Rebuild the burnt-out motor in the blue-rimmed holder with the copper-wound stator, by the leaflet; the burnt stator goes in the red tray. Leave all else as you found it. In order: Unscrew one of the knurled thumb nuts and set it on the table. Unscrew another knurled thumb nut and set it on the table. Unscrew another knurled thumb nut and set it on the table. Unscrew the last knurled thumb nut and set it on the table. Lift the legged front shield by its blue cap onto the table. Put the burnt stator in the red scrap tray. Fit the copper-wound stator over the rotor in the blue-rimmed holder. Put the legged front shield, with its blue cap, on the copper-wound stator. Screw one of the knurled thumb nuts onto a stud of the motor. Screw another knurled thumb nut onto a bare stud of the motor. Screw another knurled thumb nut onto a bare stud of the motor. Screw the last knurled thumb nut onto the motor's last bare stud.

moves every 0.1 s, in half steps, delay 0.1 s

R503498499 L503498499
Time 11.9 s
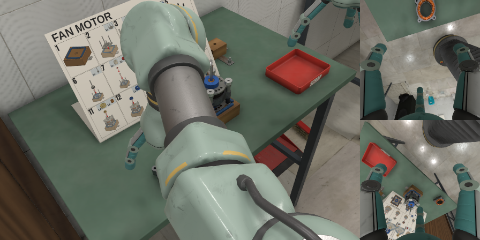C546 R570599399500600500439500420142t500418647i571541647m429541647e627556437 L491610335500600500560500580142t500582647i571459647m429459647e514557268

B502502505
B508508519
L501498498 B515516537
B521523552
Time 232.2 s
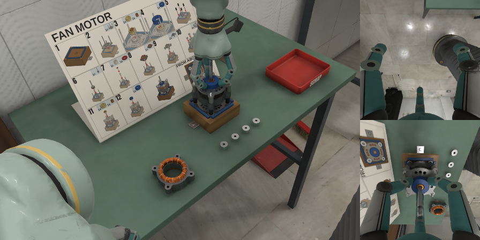C546 R509637420500600500517500401034t500475647i522513646m479512646e579572435 L467610286500600500536500593142t500582647i571459647m429459647e508557228

R503476499
R503462499
R504454498
R502448497
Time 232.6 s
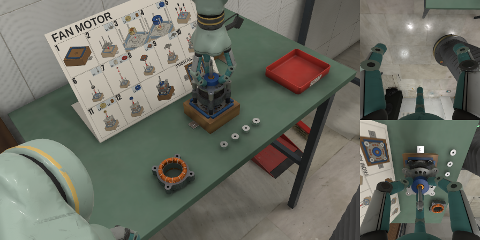C546 R509634420500600500517500401034t500475647i522513646m479512646e579570435 L467610286500600500536500593142t500582647i571459647m429459647e508557228

R502444497t500510496i487493494m513493494
R501432498501500498500t500512495i485492493m514493493
R503420499t500513494i484491492m516492492
R503422499
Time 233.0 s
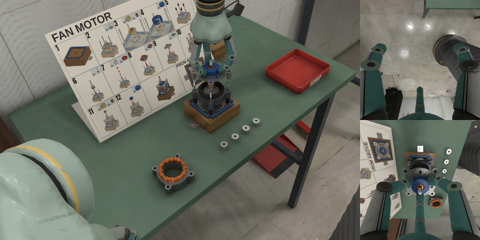C546 R509625420500600500517500401034t500476646i522513646m479512646e579565434 L467610286500600500536500593142t500582647i571459647m429459647e508557228

R503432499
R503456499t500512495i483491492
hold
R503490499
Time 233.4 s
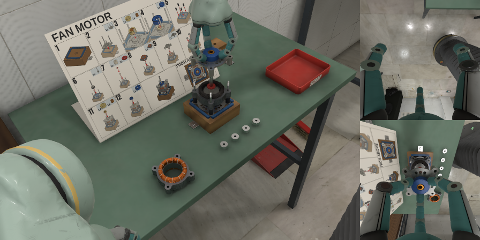C546 R509615420500600500517500401034t500476646i522513646m479513646e579559432 L467610285500600500536500593142t500582647i571459647m429459647e508557228

hold
hold
R504496498
R506492499
R510478499
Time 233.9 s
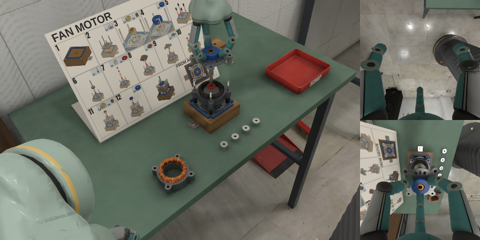C546 R509614420500600500517500401034t500476646i522513646m479513646e579558432 L467610286500600500536500593142t500582647i571459647m429459647e508557228

R521462504
R552458511
R585468518
R612496525
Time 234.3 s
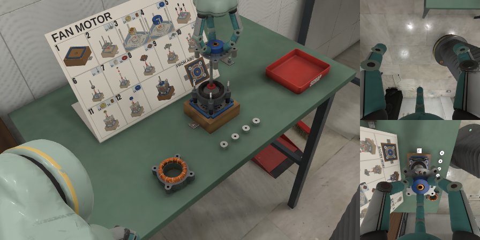C546 R514610421500600500517500401033t500476646i522513646m479513646e582556433 L467610286500600500536500593142t500582647i571459647m429459647e508557228

R622528527
R619558528
R611582527
R596600520
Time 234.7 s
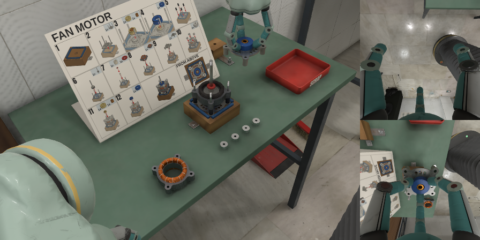C546 R532614426500600500517500401033t500476646i522513646m479513646e599559442 L467610286500600500536500593142t500582647i571459647m429459647e508557228

R582612516i482492492
R565622513
R553626510
R538626507
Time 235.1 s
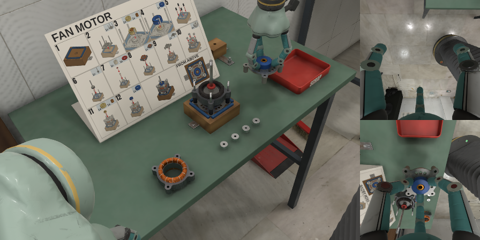C546 R544633429500600500517500401034t500476646i522514646m479513646e611569448 L467610286500600500536500593142t500582647i571459647m429459647e508557228

R526620504
R514600500
R508576498
R504554498
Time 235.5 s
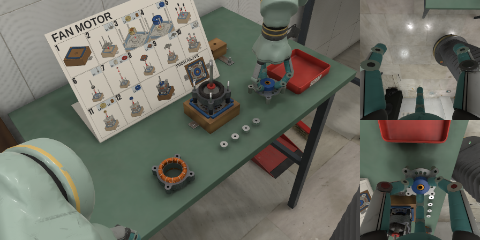C546 R548652430501600500517500401034t500476646i522514646m479513646e615579449 L467610286500600500536500593142t500582647i571459647m429459647e508557228

R503540499
R501524498
hold
hold
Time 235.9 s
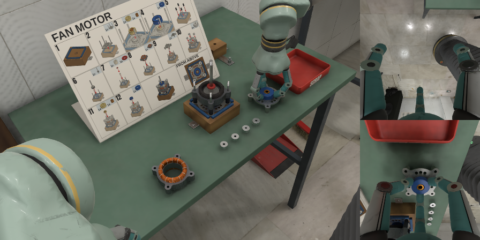C546 R548658430500600500517500401034t500476646i522514646m479512646e614583450 L467610286500600500536500593142t500582647i571459647m429459647e508557228

hold
Rt500509497i487493495m513494495
Rt500503499i495498499m504498499
Rt500499500i501500500m499500500
Rt500498500i502501500m498501500
Rt500497500i502502500m497502500
Rt500497500i502502500
